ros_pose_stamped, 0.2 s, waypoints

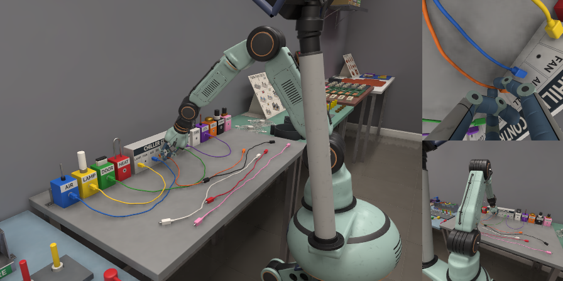R 545 77 860, 47 0 -88, 88 0 47, 16, tips 0 28 102, 9 5 147, -9 5 147. Base. Camera -253 933 1354, 53 -77 -34, -82 -57 1
pose: {position: {x: 0.5453, y: 0.0768, z: 0.8604}, orientation: {x: 0.685, y: 0.687, z: 0.172, w: 0.171}}
gripper: {position: 0.0161}
thumb: {thumb_x: 0.0000, thumb_y: 0.0281, thumb_z: 0.1025}
index: {index_x: 0.0092, index_y: 0.0047, index_z: 0.1467}
middle: {middle_x: -0.0085, middle_y: 0.0046, middle_z: 0.1469}
base: {forward: 0.0000, left: 0.0000, turn_left: 0.000}

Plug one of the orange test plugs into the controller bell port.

pose: {position: {x: 0.5451, y: 0.0768, z: 0.8605}, orientation: {x: 0.685, y: 0.687, z: 0.172, w: 0.171}}
gripper: {position: 0.0011}
thumb: {thumb_x: 0.0000, thumb_y: 0.0281, thumb_z: 0.1020}
index: {index_x: 0.0022, index_y: 0.0037, index_z: 0.1437}
middle: {middle_x: -0.0036, middle_y: 0.0046, middle_z: 0.1439}
